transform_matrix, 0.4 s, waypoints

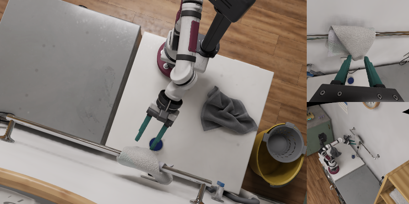R 378 -7 425, 80 -18 -57, -22 -97 0, 40. Camera 377 12 1441, -12 -3 -99, -31 95 0
matrix: 0.560 -0.224 0.798 0.378 -0.130 -0.975 -0.182 -0.007 0.818 -0.002 -0.575 0.425; gripper: 0.040

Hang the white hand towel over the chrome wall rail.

matrix: 0.558 -0.224 0.799 0.341 -0.130 -0.975 -0.182 -0.007 0.819 -0.003 -0.573 0.425; gripper: 0.052
